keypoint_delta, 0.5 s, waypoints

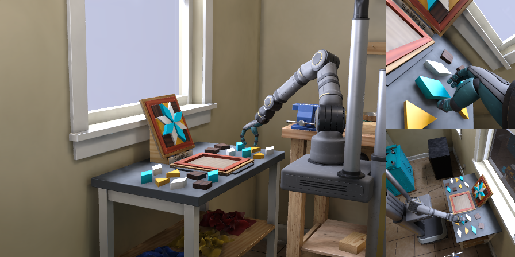R 257 468 2310, 0 100 0, -79 0 61, 44, tips 13 11 105, 18 68 106, 4 67 106. Base. Camera 527, 0 17 99, 100 -1 0

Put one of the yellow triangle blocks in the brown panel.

R529514584500501495498501506t500499500i500500500m500501500 B500500500
